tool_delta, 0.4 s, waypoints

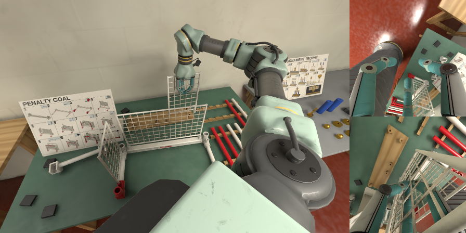R 44 423 575, 0 100 0, 24 -1 -97, 0, tips 0 -5 146, 6 2 145, -5 3 147. L -501 316 -37, 0 100 0, -93 0 37, 55, tips 0 36 147, 31 -18 147, -31 -18 147. Base. Head -44 46. Camera 715, 0 72 69, 100 0 0

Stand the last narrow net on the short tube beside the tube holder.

R495501498500501500524t500520487i477487481m526485478 L505503502500500500500t500500500i500500500m500500500 B486469460
